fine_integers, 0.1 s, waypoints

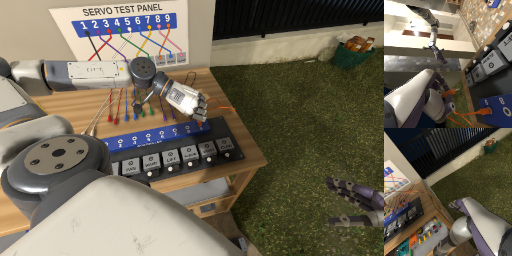R 426 -143 106, -21 82 -53, 98 15 -15, 96, tips 15 -12 123, 21 106 124, 4 106 125, -13 107 122, -28 104 102. L 426 268 143, 66 -30 -69, 27 95 -15, 1, tips 19 -34 106, 19 -57 108, 7 -45 63, -10 -43 55, -22 -42 51. Base. Head 40 50. Camera 109 49 526, 49 41 -77, 64 -77 0
42576,-14299,10624,-15033,-16134,-6630,9600,1498,-1206,12306,2108,10566,12423,397,10633,12532,-1252,10669,12162,-2812,10438,10222,42582,26752,14283,2562,23425,-3153,112,1880,-3443,10565,1937,-5650,10754,654,-4459,6268,-1008,-4339,5549,-2210,-4208,5096,0,0,0,6964,8741

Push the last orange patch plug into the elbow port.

42534,-14274,10616,-15063,-16187,-6562,9600,1492,-1200,12307,2112,10562,12425,393,10631,12533,-1256,10666,12164,-2814,10434,10224,36822,25846,12283,4922,20718,-3045,58,1980,-4595,10015,2085,-4505,10004,654,-4461,6308,-1038,-4282,5562,-2154,-4168,5106,-1,-1,9,6938,8727
